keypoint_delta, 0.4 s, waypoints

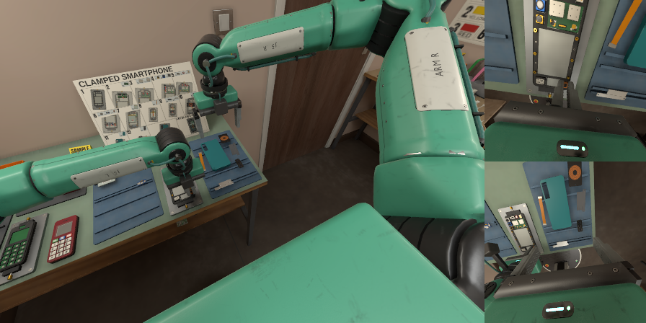R -70 356 455, 1 100 1, 90 -1 43, 110. L -172 519 328, 0 100 0, 90 0 44, 8. Base. Camera 553, 0 75 66, 100 0 0

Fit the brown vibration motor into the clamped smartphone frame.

R500500500 L500504500497500498505500501 B500500500
